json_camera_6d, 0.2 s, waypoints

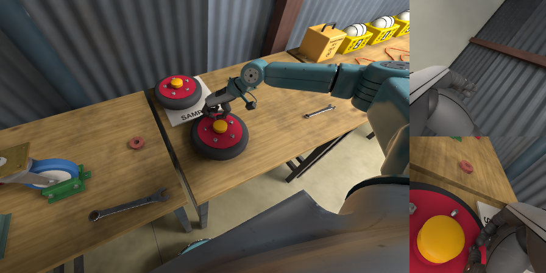R 40 -70 645, 0 59 81, -98 -14 11, 1, tips 18 35 106, 18 59 108, 7 43 69. L -552 -115 -36, -34 -77 53, 90 -12 41, 96, tips 15 12 123, 21 -106 124, 4 -106 125. Base. Head -25 54. Camera 534, 0 -59 -81
{"right": {"position": [0.040, -0.070, 0.645], "rotation": [-0.174, 0.795, -0.581, -0.985, -0.137, 0.106], "gripper": 0.001, "thumb": [0.018, 0.035, 0.106], "index": [0.018, 0.059, 0.108], "middle": [0.007, 0.043, 0.069]}, "left": {"position": [-0.552, -0.115, -0.036], "rotation": [0.250, -0.624, -0.741, 0.905, -0.122, 0.408], "gripper": 0.096, "thumb": [0.015, 0.012, 0.123], "index": [0.021, -0.106, 0.124], "middle": [0.004, -0.106, 0.125]}, "base": [0.000, 0.000, 0.000], "head": [-0.438, 0.941]}

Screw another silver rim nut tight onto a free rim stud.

{"right": {"position": [0.039, -0.070, 0.646], "rotation": [0.017, 0.807, -0.590, -1.000, 0.017, -0.006], "gripper": 0.003, "thumb": [0.018, 0.033, 0.106], "index": [0.018, 0.061, 0.108], "middle": [0.007, 0.043, 0.070]}, "left": {"position": [-0.552, -0.116, -0.035], "rotation": [0.249, -0.624, -0.740, 0.905, -0.122, 0.408], "gripper": 0.096, "thumb": [0.015, 0.012, 0.123], "index": [0.021, -0.106, 0.124], "middle": [0.004, -0.106, 0.125]}, "base": [0.000, 0.000, 0.000], "head": [-0.438, 0.941]}
